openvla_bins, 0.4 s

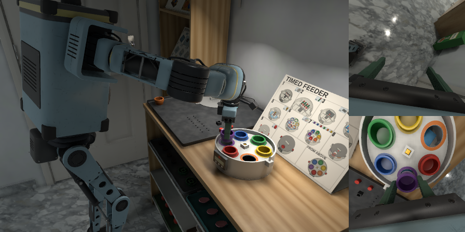R 207 63 1025, 1 89 46, -28 44 -85, 53. L -617 291 1580, -58 81 13, -77 -59 25, 110. Base. Camera 1454, -1 -88 -47

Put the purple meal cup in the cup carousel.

128 130 129 128 128 128 110 128 128 128 128 128 128 255 128 128 128
